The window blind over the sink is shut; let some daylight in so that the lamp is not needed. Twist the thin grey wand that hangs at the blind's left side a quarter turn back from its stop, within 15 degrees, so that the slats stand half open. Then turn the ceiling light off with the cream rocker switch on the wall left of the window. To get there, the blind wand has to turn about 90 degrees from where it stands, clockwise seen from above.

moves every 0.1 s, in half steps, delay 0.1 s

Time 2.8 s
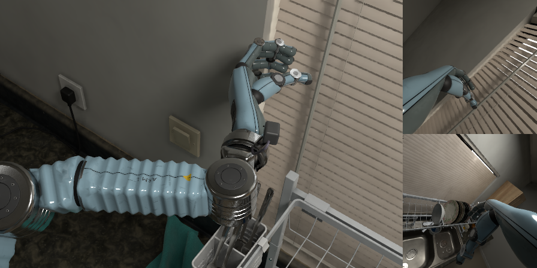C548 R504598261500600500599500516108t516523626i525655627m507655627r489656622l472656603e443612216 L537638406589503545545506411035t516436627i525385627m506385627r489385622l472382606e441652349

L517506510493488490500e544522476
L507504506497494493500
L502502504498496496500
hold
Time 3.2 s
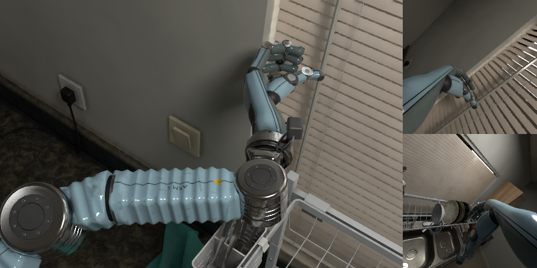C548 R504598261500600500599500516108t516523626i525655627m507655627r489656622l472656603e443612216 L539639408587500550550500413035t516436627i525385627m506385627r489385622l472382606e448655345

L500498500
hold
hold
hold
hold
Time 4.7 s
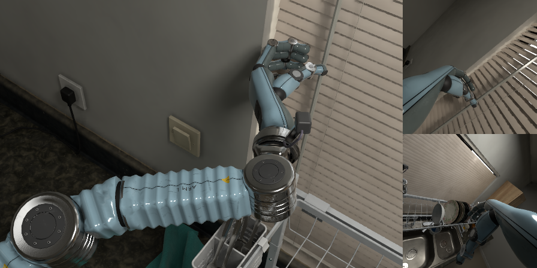C548 R504598262500600500599500516108t516523626i525655627m507655627r489656622l472656603e443612216 L543639411586501551551500414025t517431627i525390627m506390627r489389622l472387606e454658341

L518502512i500505500m500505500r500505500l500505500
L511498506i500505500m500505500r500505500l500505500
L503498503i500505500m500505500r500505500l500505500
Lt500501502i500505500m500505500r500505500l500505500
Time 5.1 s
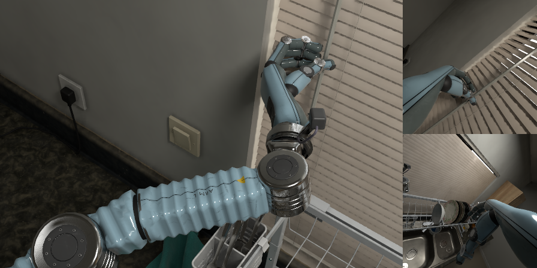C548 R504598261500600500599500516108t516523626i525655627m507655627r489656622l472656603e443612216 L546639413586500551551500414014t516426627i525396627m506396627r489396622l472393606e459660337

Lt500504501i500505500m500505500r500505500l500505500
Li500505500m500505500r500505500l500505500
Li500505500m500505500r500505500l500505500
L499498498i500505500m500505500r500505500l500505500
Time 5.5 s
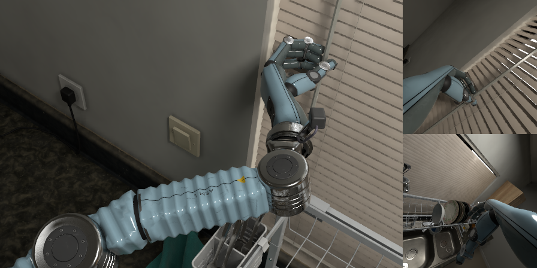C548 R504598262500600500599500516108t516523626i525655627m507655627r489656622l472656603e443612216 L546639413586500551551500414011t516430628i525403627m506403627r489402622l472400606e459660337

Lt500498500i500500501m500499500r500504500
Lt500489497i500501499m500500499
Lt500491498i500502500m500502500
Lt500492498i500501499m501500500r500503500l500503500
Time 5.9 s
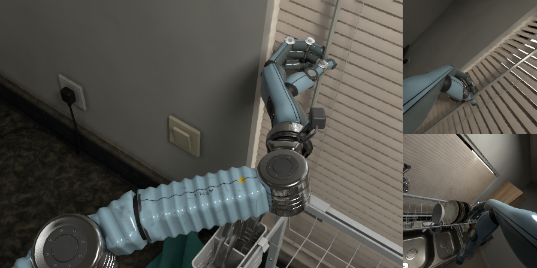C548 R504598261500600500599500516108t516523626i525655627m507655627r489656622l472656603e443612216 L546639413586500551551500414005t516425627i525405627m506404627r489406622l472403606e459660337

L496500502500498500500t501491498i499504499m500501500r500501500
Lt501486495i498507497m500503498r500502499
Lt501484494i498509497m499504498r500503499
L496498502r500503499
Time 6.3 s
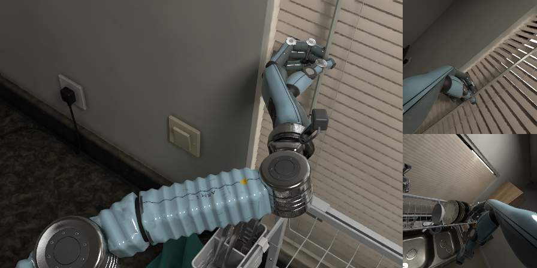C548 R504598261500600500599500516108t516523626i525655627m507655627r489656622l472656603e443612216 L546639413586500552552501414003t516424626i524405627m507404626r489406622l472406606e459661336

hold
L497500499499508498500
L496500495499516498500
L493500494496526502500t502486496m500504499
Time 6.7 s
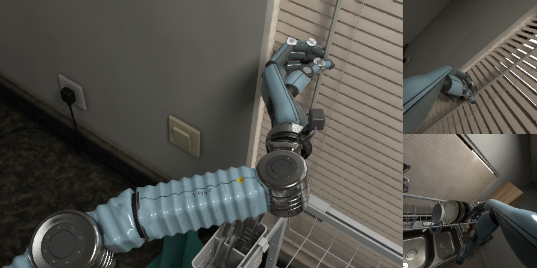C548 R504598261500600500599500516108t516523626i525655627m507655627r489656622l472656603e443612216 L546639412588499547547500412002t516423625i525405627m506404627r489406623l472406606e455660341

L490500493495534504500
L488500492495538502500
L488500492495540502500
L488500492495540502500
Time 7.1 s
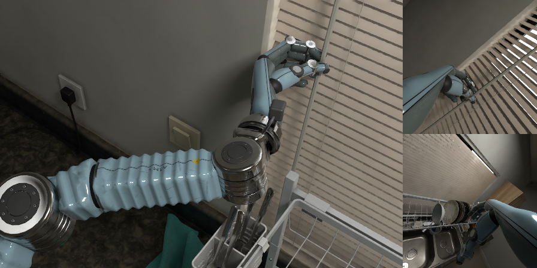C548 R503598261500600500599500516108t516523626i525655627m507655627r489656622l472656603e443612216 L544639410597502522522498403002t516423625i525405627m506404627r489405623l472406606e438658354

L488500492495538502500
L490500492492538501500
L490500493492540501500
L490500493494540501500
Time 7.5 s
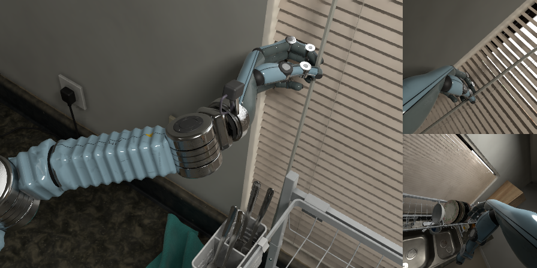C548 R503598261500600500599500516108t516523626i525655627m507655627r489656622l472656603e443612216 L542639407600504494494493400002t516423625i525405627m506404627r489405623l472406606e425659360

L491500491494538501500
L491502491492538501500
L494502492492538501500
L494502492494538501500
